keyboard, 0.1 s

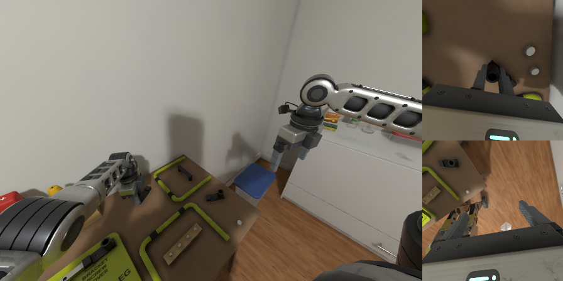R 235 288 323, 0 100 0, 90 0 43, 110. L -313 540 368, 0 100 0, -22 0 98, 25. Base. Head -25 34. Camera 560, 0 55 83, 100 0 0

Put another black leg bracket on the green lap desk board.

L> r6 x25
